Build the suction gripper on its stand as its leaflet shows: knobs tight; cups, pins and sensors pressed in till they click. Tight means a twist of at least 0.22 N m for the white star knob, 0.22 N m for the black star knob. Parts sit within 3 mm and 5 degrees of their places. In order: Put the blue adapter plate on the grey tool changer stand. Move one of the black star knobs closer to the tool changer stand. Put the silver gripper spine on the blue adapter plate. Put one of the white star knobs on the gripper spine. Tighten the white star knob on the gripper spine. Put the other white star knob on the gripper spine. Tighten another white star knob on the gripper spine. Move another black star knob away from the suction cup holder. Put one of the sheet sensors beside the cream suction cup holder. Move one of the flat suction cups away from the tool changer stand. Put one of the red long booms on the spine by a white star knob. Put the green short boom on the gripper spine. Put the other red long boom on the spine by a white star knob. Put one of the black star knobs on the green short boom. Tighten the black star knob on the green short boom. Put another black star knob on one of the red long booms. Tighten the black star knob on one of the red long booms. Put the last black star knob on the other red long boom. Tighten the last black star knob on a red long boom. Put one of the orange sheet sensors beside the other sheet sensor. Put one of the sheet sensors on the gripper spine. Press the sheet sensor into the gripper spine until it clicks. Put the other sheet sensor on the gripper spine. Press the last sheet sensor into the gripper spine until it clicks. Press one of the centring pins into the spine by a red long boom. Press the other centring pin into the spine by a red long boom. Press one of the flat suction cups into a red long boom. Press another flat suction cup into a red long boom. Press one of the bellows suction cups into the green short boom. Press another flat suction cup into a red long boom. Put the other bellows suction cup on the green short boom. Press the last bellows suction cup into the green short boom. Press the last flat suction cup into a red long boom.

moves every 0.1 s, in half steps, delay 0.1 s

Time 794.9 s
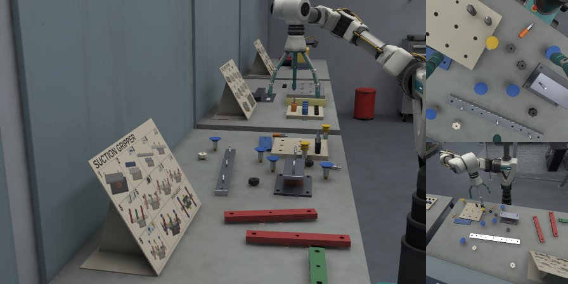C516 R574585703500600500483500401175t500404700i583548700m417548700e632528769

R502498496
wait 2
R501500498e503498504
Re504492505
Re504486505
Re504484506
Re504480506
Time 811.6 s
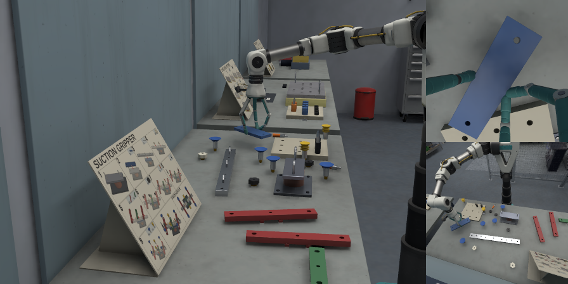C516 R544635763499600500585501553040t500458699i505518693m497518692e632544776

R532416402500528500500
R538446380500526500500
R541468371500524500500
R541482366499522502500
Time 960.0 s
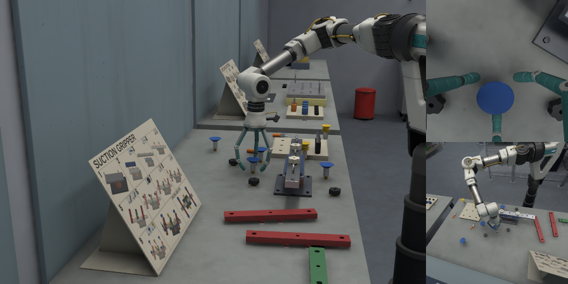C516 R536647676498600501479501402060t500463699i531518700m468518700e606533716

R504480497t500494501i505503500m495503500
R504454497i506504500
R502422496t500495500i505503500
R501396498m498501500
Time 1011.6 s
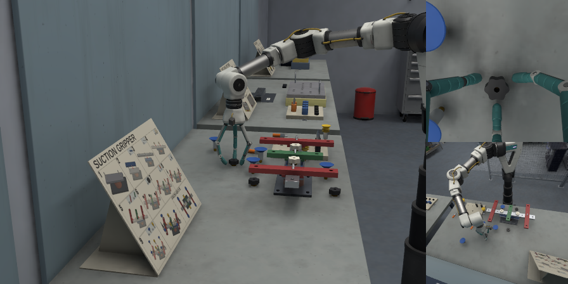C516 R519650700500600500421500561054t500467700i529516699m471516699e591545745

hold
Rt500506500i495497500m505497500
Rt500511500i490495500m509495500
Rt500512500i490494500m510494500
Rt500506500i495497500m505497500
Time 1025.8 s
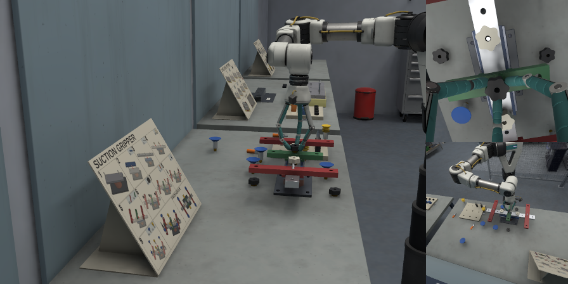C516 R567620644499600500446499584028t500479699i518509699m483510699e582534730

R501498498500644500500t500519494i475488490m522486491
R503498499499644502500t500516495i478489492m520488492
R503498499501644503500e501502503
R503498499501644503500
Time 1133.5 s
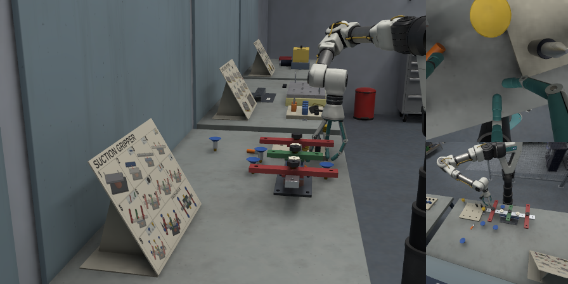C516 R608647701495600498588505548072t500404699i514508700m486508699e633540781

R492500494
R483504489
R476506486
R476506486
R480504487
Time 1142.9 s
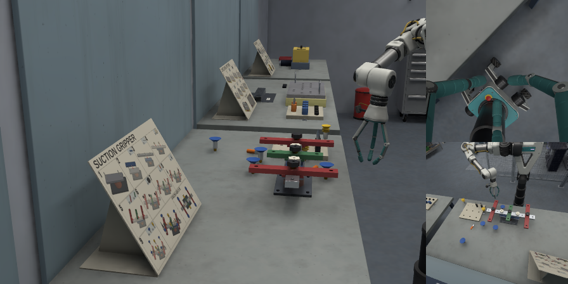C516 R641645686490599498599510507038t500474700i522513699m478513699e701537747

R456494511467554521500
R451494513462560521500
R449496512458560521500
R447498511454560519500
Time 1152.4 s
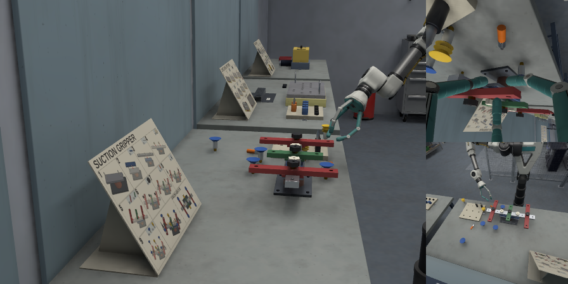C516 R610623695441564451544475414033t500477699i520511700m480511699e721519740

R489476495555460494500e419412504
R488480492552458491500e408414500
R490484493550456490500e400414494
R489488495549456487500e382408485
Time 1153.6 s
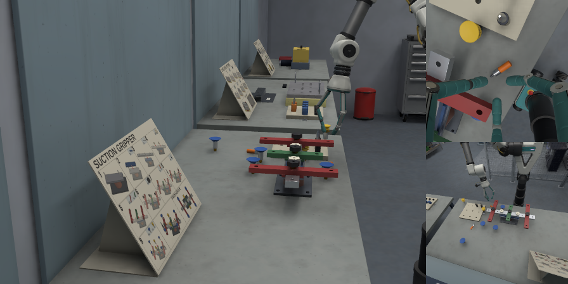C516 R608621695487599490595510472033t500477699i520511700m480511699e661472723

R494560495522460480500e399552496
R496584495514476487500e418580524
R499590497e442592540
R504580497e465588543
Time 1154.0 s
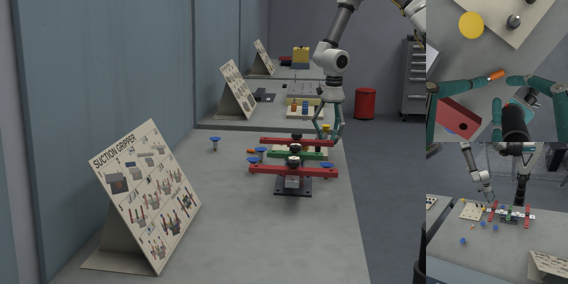C516 R607631695499600500600501493033t500477699i520511700m480511699e643478720

R504556497e483564534
R502530496e495538522
hold
hold
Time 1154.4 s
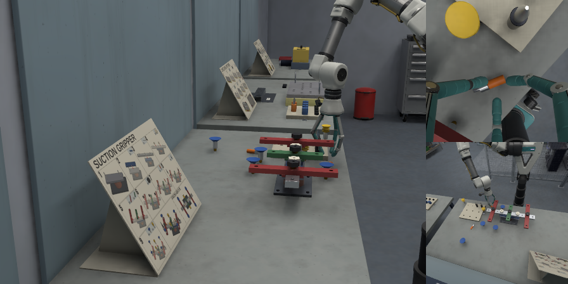C516 R607641695500600500600500493033t500477699i520511700m480511699e638489725

hold
R507516495500514500500t500497500i502502500m498502500e495522509
R510536494500526500500t500496500i503502500m497502500e491542518
R510552494500526500500t500497500e489560526
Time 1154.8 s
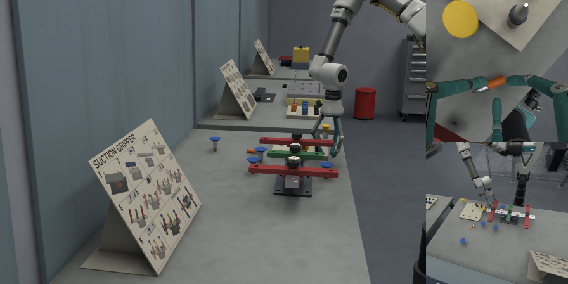C516 R608642695499600500599501490035t500476700i521512700m480512699e637490725

R505552496e494566529
R504538497e501550525
Re503530515
hold
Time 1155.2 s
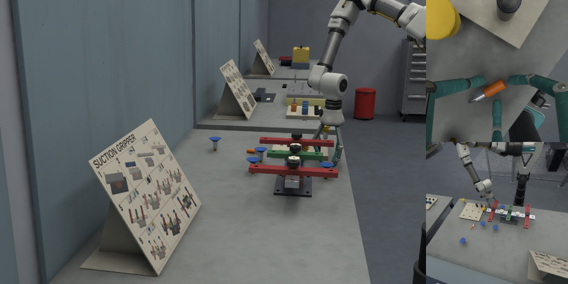C516 R608650695500600500598500481040t500474700i523513700m478513699e635499728

hold
hold
Rt500504501m503498501
hold
Rt500505501
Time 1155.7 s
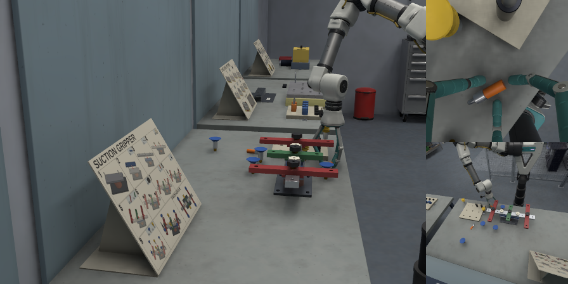C516 R608651695499600500598501481039t500474700i523513700m478513700e635500729

Rt500506500m504497501
Rt500507499m505497500
Rt500507499m505497500
Rm506497499
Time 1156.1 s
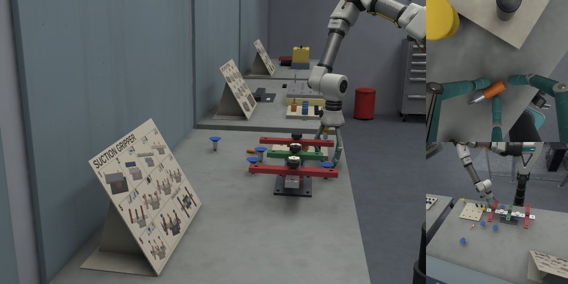C516 R608651695499600500598501481030t500482700i523513700m483510701e635500729

Rm506497500
Rt500503499m506496499
Rt500504499
Rt500506499
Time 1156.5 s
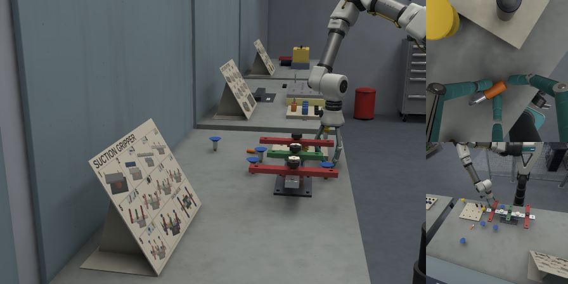C516 R608651695499600500598501481025t500485700i523513700m487508701e635500729

hold
Rt500507498
hold
Rt500505498m507493498
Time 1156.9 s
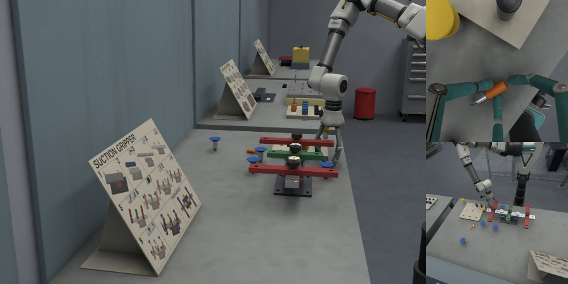C516 R608651695499600500598501481024t500487700i523513700m487509701e635500729

Rt500503498m507491497
hold
Rt500502499
Rm506492497
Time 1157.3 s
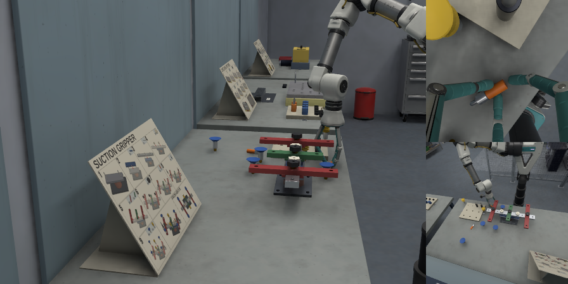C516 R608651695499600500598501481024t500487699i523513700m488509701e635500729

Rt500503500
hold
hold
hold
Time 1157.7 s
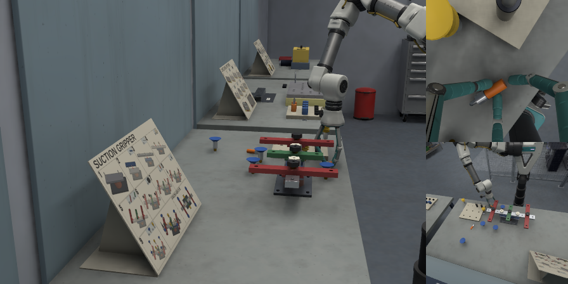C516 R608651695499600500598501481024t500485700i523513700m488508701e635500729

hold
R502492496e516506513
R502486496e525508517
R502472496e545506527
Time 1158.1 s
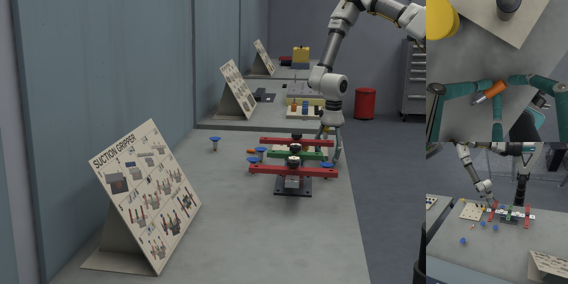C516 R608650695499600500598501481024t500485700i523513700m488508701e635500729

R501460498e552498526
R501452498e550488521
R502456496e540484514
R502470496e527490509
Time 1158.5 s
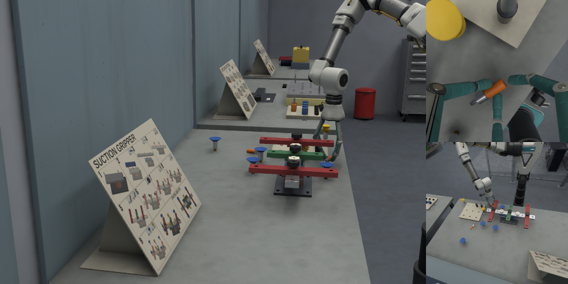C516 R608644695499600500598501481024t500485700i523513700m488508701e642499732

R502484496e515498505
R504494497501502498500e507504504
Re506504505
hold
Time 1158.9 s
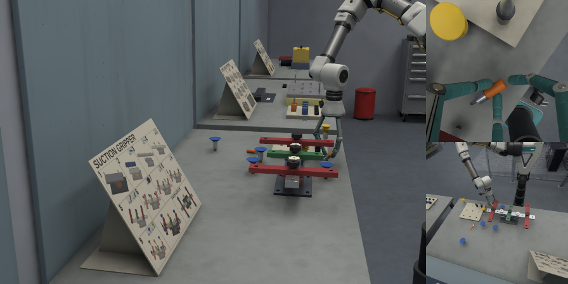C516 R608642695500600500598500480024t500485700i523513700m488508701e644497733

hold
R499468497
R496436500501496503500
R483404512501482507500
R469392527504464511500
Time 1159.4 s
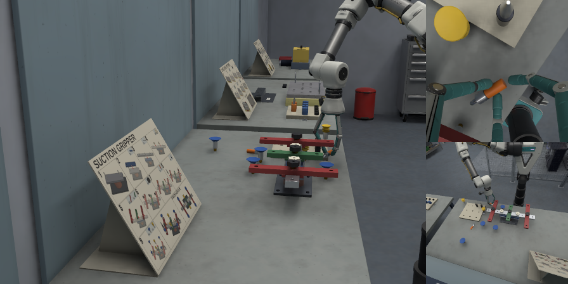C516 R608638695500600501598500480024t500485700i523513700m488508701e647495733

R448408545506442514500
R430436559511426519500
R419470567513416522500
R415494571517414524500
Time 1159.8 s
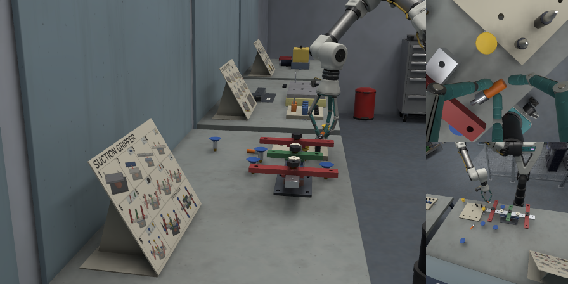C516 R600623702491600502599509508024t500485700i523513700m488508701e662491736

R415506574521412524500
R415510574526412524500
R414510573528414523500
R415512571531414523500
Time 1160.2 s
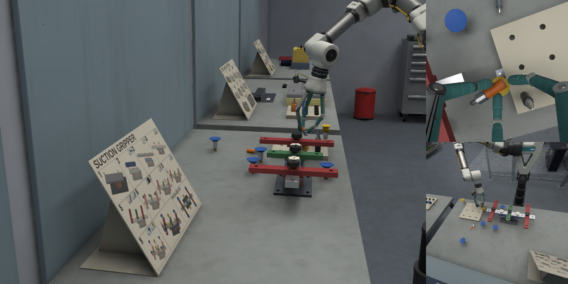C516 R584623714476597504581517556024t500485700i523513700m488508701e666498740

R415512571536416523500
R415512571538416522500
R415512571541418521500
R416518572544420520500
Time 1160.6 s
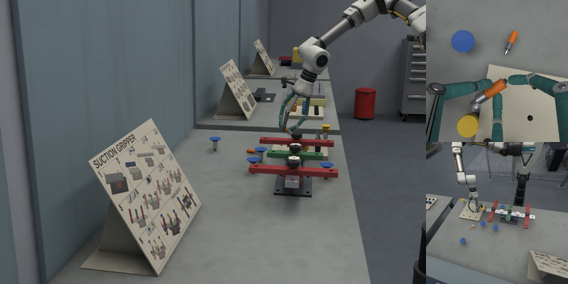C516 R569625727462592507542511590024t500485700i523513700m488508701e664504742

R420528569544424520500
R425542563543432517500
R441556551537446515500
R455566535528460512500
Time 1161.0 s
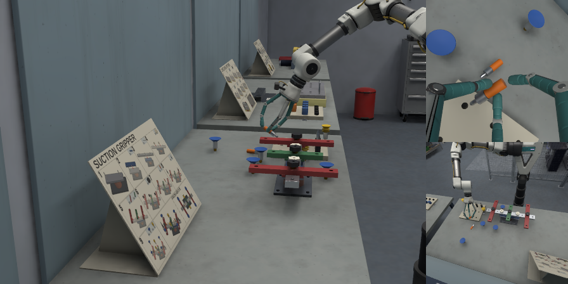C516 R554629739449586508499490599024t500485700i523513700m488508701e659510743

R475566519519476507500
R490558506509488505500
R499536497
hold
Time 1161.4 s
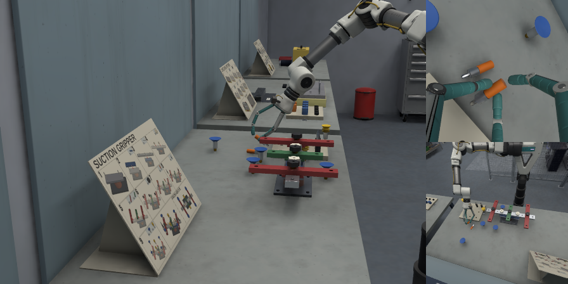C516 R547640744444582509482477596024t500485700i523513700m488508701e651516742

hold
R504498493
hold
hold
hold
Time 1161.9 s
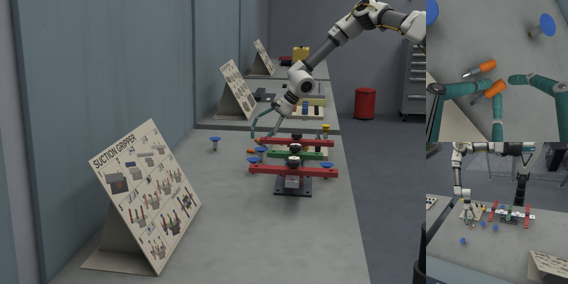C516 R547643745443582509482476595024t500485700i523513700m488508701e649517742

hold
R506496492
R507496490
hold
R505496491
hold
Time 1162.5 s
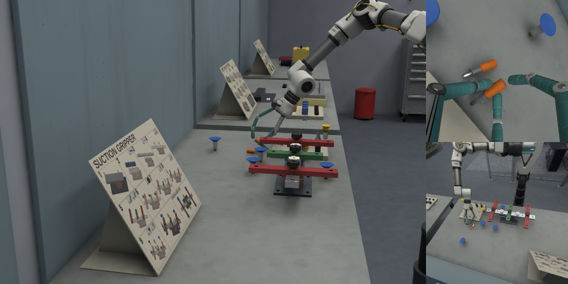C516 R547642744443582509482477596024t500485700i523513700m488508701e650517741

hold
R516496490
R528494489501502498500
R530490489501502489500e504482497
R522486491499502479500e504494500
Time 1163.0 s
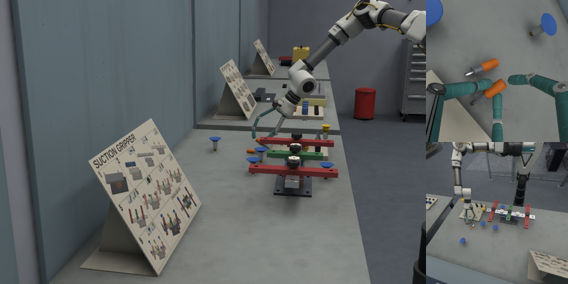C516 R549642744443582509482476596024t500485700i523513700m488508701e650516742

R515482492497500467500e505506503
R511480492491500460500
R511480492489500456500
R511480492490500457500
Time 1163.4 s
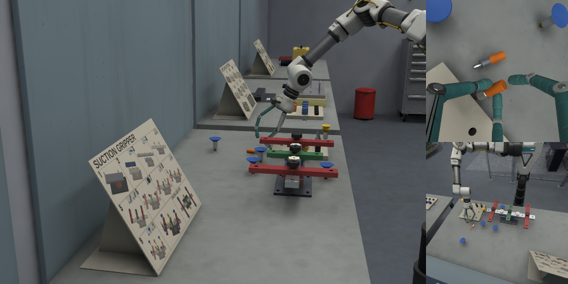C516 R553641744457590509480481596024t500485700i523513700m489508701e650514741

R509484491492500462500
R506486492495500470500e455502482
R508490493495500475500e456498480
R507492495496500478500e456502480
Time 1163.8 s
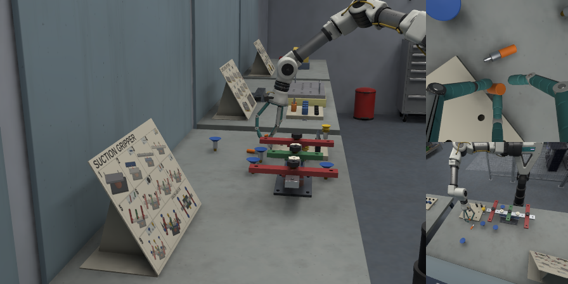C516 R555639743478597504476491597024t500485700i523513700m489507700e644515739

R508494497497500476500e458510481
R508496497497500476500
R509496496495500479500e464510482
R514496494497500483500e471508485
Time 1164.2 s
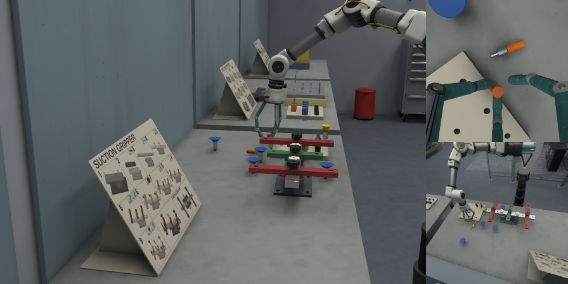C516 R557639742492600502476496597023t500485700i523513700m489507700e637515735

R519498494498500490500e484502492
R522498493
R513492496
R504482497
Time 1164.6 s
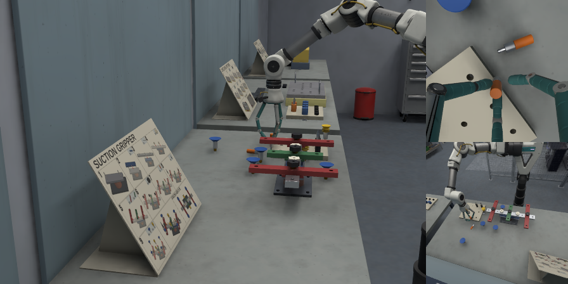C516 R560639741499600500475500597022t500486700i523513700m490506700e634514733

R498470499t500499500
R496462498
R499466497
hold
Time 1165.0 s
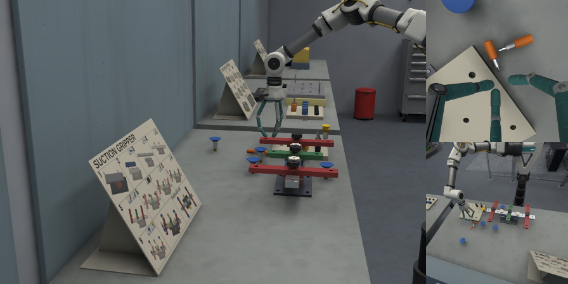C516 R560635741499600500475500597018t500488699i523513700m493501698e635512734

hold
hold
hold
hold
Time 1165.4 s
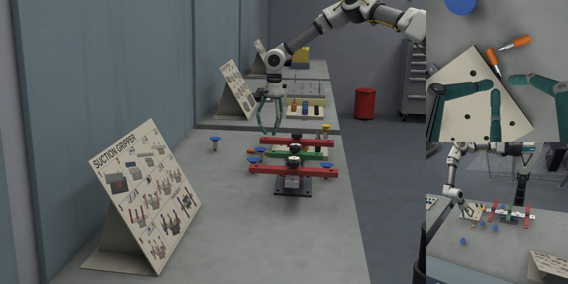C516 R560633741499600500475500597018t500487699i523513700m493501698e636511734

hold
R500496500
hold
hold
hold
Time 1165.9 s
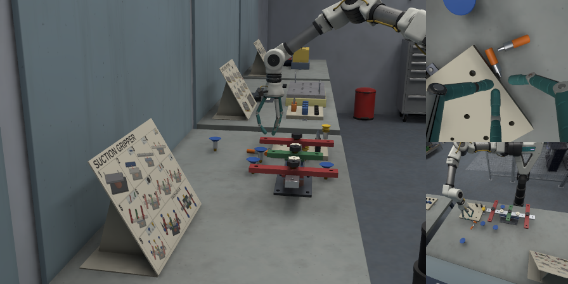C516 R560633742499600500475500597018t500487699i523513700m493501698e636511733

hold
R503496499
R504492505500502500500
R506488510500504500500
R512482517499506502500
R515478523501508503500
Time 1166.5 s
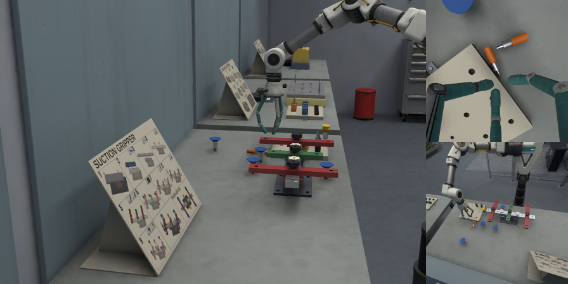C516 R560632743499600500476500597018t500487699i523513700m493501698e636511734

R519474532501510503500e524492510
R526470538500514504500e528490512
R529466544500516504500e536488514
R534462549499518506500e543488517
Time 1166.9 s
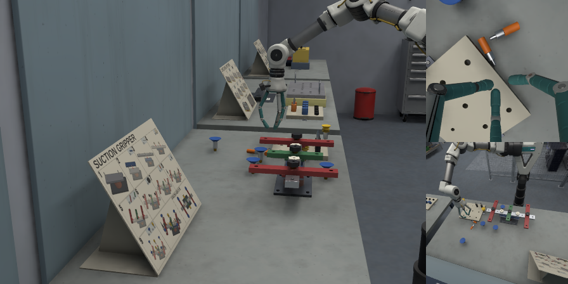C516 R563628749497600500483500599018t500487699i523513700m493501698e640509735

R539460551497520505500e549490518
R543460553496522507500e555490519
R549462554495524506500e555494519
R553462554494526508500e562494520
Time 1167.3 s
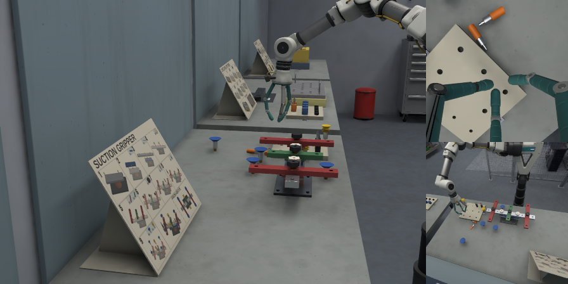C516 R569622758493600499494501600018t500487699i523513700m493501698e649505738

R557464551492528507500e568500521
R560470546491528509500e572504521
R562476541488528510500e575510520
R561482534486530511500e578516519
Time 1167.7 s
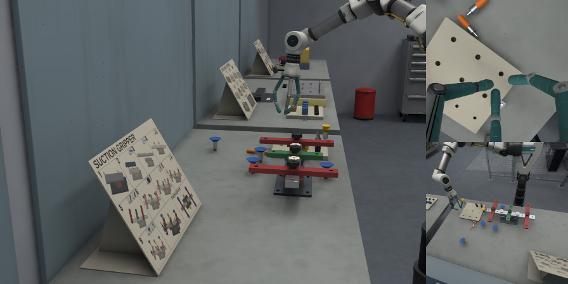C516 R578617767488599495510506599018t500487699i523513700m493501698e661504741

R562488525483530512500e578524519
R559498517480530512500e576532518
R555506506476530512500e574540518
R548514493473528513500e572550517
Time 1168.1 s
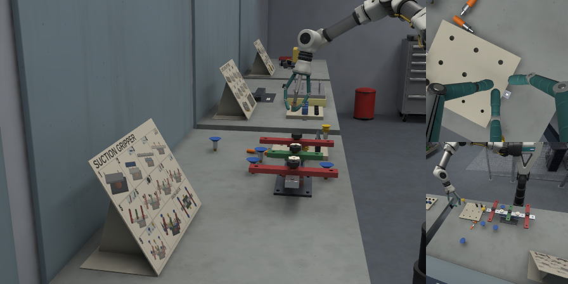C516 R587616771479597488526518595018t500487699i523513700m493501698e675506744

R540520482471526512500
R531526471471522512500
R524532461471518512500e554572512
R516538450471512512500e546578510
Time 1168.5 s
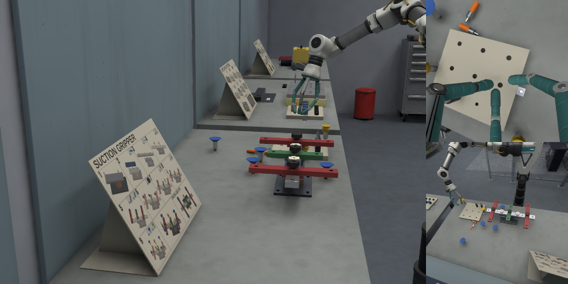C516 R592619768470592476538535586018t500487699i523513700m493501698e687513747

R511542443474504511500e538582508
R505544437478496511500e526580506
R500544433484488510500e520584506
R499546428487482509500e509580505
